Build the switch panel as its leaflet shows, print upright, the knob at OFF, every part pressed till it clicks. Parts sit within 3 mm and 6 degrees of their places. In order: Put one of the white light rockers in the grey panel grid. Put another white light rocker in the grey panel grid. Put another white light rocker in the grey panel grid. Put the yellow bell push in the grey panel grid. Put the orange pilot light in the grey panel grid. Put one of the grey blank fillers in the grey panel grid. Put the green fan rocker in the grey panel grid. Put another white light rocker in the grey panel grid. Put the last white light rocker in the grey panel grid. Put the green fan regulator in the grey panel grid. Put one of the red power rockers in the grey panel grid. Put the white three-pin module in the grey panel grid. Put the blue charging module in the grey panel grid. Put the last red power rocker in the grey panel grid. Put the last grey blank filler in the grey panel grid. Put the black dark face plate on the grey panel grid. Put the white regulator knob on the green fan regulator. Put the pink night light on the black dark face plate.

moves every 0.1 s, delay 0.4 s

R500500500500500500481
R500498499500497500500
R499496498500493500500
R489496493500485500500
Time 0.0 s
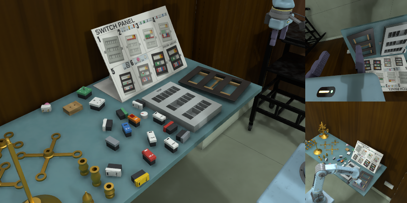C535 R607603488500600501432500427072e619522413

R474499487500476500500
R460505481500472500500
R451512478500474500500
R446517476500477500500
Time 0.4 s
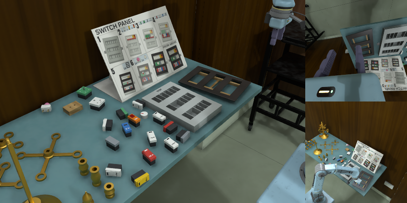C535 R606602487500600501437500422053e619522413

R445520477500479500500
R446522478500481500500
R446523479500482500500
R446524479500482501500
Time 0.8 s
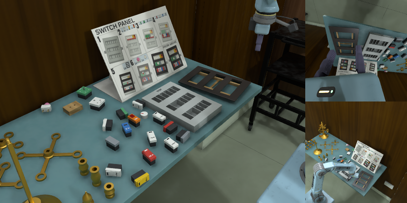C535 R588606479500600501472501404053e617522410

R446525479499483501500
R446526480499483500500
R447527481500483500500
R448528481500482501500
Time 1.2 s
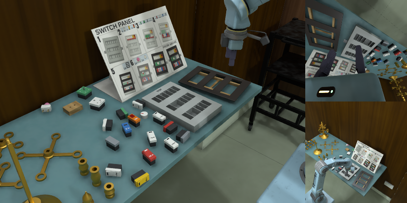C535 R565615470500600501500501400053e609524413

R449529481500481501500
R449531482500479500500
R452532484500478500500
R460531487500477501500
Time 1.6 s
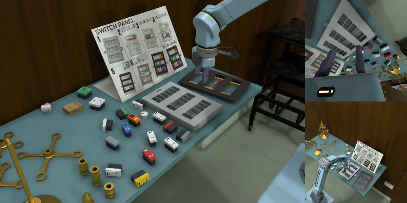C535 R541627461500600500527500404053e596529419

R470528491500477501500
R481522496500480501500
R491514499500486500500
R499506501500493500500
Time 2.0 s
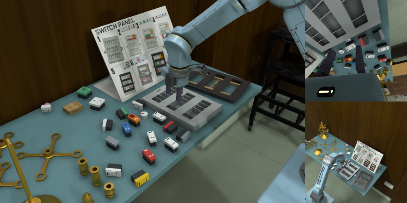C535 R520640453501600500556499417053e579539424

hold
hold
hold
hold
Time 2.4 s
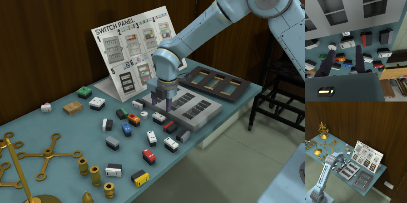C535 R513648451501600500575499434053e571546428

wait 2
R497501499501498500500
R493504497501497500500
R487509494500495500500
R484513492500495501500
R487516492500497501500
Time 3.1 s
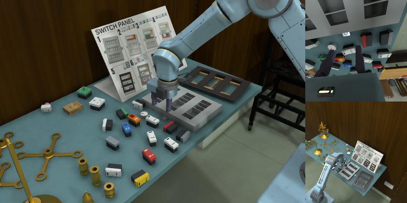C535 R513648452500600500576500435053e572546429

R492517492
R495513495500499500500
R497508497500500500495
hold
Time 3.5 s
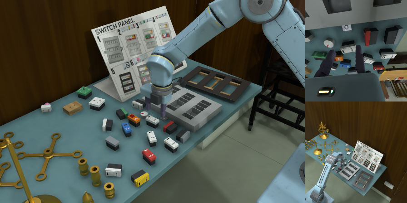C535 R507653449500600500580501440053e568549429

R499501500500500500500
hold
R499500500500500500485
hold
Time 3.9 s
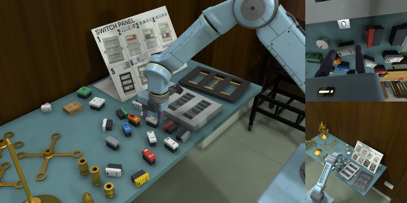C535 R505658447500600500580500440049e564553429

hold
hold
hold
hold
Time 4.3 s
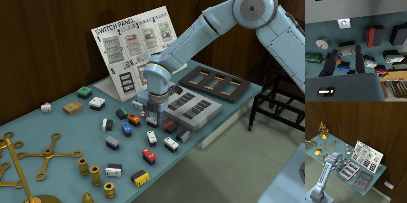C535 R505658447500600500580500440045e564553429

hold
hold
R500492500
R501484503
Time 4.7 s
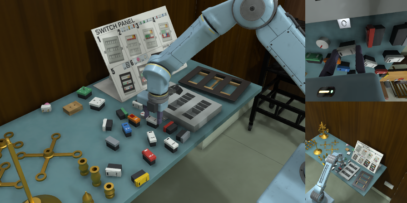C535 R505658447500600500580500440043e564553429

R502476516500502500500
R504473532500504500500
R506475546500505500500
R506482552500505500500
R506494548500505500500
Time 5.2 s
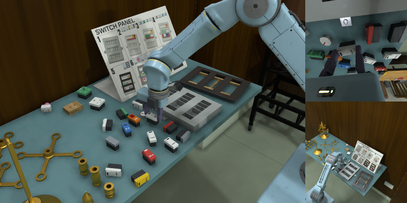C535 R505653448500600500580501440043e565551428

R505504538500504500500
R503510522500503500500
R501512508
R500508500
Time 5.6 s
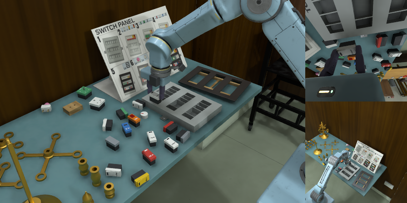C535 R508644468500600500576501435043e570551435

hold
hold
hold
hold
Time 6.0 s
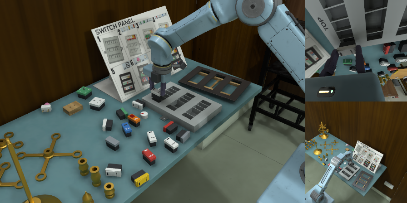C535 R509648476500600500573500432043e570556440

hold
R499502502
R499504503501500500500
R499507502
R500509500
R500509500
R500508500
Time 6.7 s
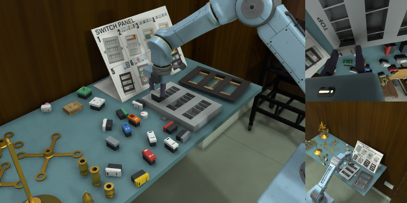C535 R509648476500600500573501432043e569556441

hold
hold
hold
R500509500
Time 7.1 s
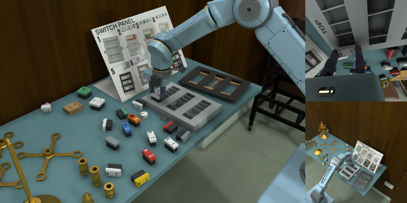C535 R509652476500600501573501432043e568558441

R500514500
R499517500
R500517500
R499517500
hold
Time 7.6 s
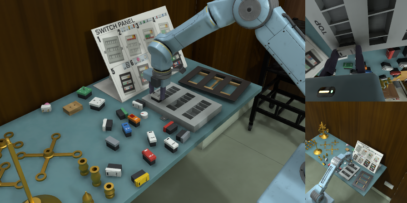C535 R509653476499600502573502432043e568558442

hold
R500506499
R500501499
R500499499
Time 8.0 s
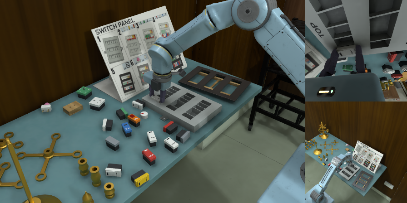C535 R509655476499600502573502432043e567559442

R499499499499500499510
R499499500499500499509
R499499500
R500499500500500500500
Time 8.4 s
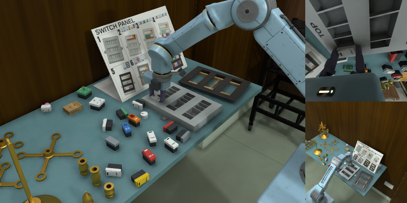C535 R509655476499600502573502432043e567559442

hold
hold
hold
R500492500
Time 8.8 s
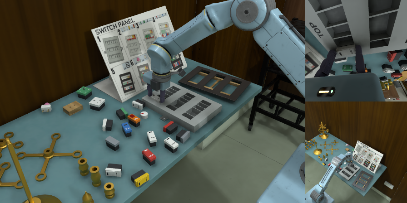C535 R509655476500600501573500432053e567560442

R500483496500501500500
R499476479500507500500
R497476458500515500500
R495482441500519500500
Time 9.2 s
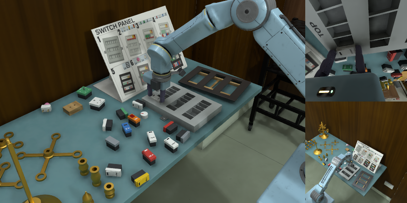C535 R509655476500600501573501432053e567559442

R494490431500520500500
R493497430500520499500
R493500431499520499500
R494504440499519500500
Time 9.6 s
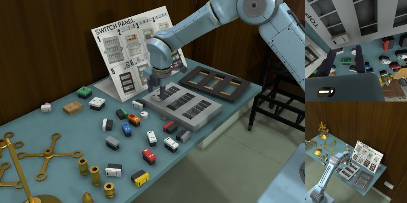C535 R508646467500600501565501424053e569552435

R495508451500516500500
R496511468500511500500
R497511484500507500500
R499506495
